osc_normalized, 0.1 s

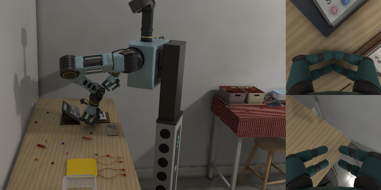R 412 -392 83, 39 -17 -91, -42 -91 0, 21, tips 19 -19 109, 19 18 109, -19 18 109, -19 -18 109. L 341 80 9, 24 -6 -97, -25 -97 0, 0, tips 19 7 108, 19 -7 108, -19 -9 109, -19 9 109. Base. Camera -456 1812 765, 26 -92 -29, -96 -29 6

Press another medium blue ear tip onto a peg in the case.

[0.000, 0.000, 0.000, 0.000, 0.000, 0.000, 0.62, 0.000, 0.000, 0.000, 0.000, 0.000, 0.000, 0.000, 0.000, 0.000, 0.000, 0.000, 0.000, -0.002, -0.010, 0.014, -0.016, -0.056, -0.016, 0.99, 0.000, 0.000, 0.000, 0.000, 0.000, 0.000, 0.000, 0.000, 0.000, 0.000, 0.000, 0.000, 0.000, 0.000, 0.000]
